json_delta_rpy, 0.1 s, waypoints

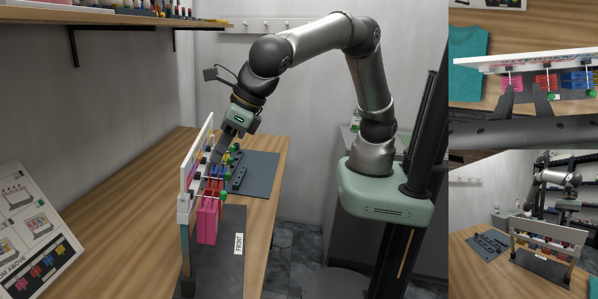R 465 528 326, 43 8 -90, 17 -99 0, 28. Base. Camera 302 1076 573, 24 -89 -38, -96 -27 1

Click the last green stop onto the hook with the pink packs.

{"arm": {"position": {"x": 28.0, "y": 4.4, "z": 0.4}, "rotation": {"roll": 0.0, "pitch": -0.1, "yaw": 0.0}}, "base": {"forward": 0.0, "left": -0.6, "turn_left": 0.0}}
